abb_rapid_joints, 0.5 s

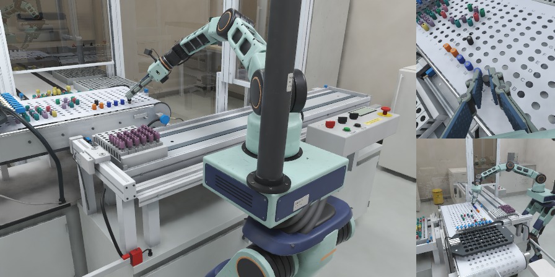R joints 28 66 30 52 25 51 -89, 797 -9 104, 44 62 -65, 82 -57 2, 14. Torso joints 337. Base. Camera -480 624 472, 72 -59 -37, -63 -78 2
MoveAbsJ [28.4,66.4,30.1,52.0,25.5,51.4,-89.0], vmax, fine, tool0;
g_MoveTo 14.2;
Set_torso [336.6];
Set_base [0.0,0.0,0.0];

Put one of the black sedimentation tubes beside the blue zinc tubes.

MoveAbsJ [28.4,67.2,30.2,52.0,25.5,50.7,-89.6], vmax, fine, tool0;
g_MoveTo 10.6;
Set_base [-0.1,-0.1,0.0];
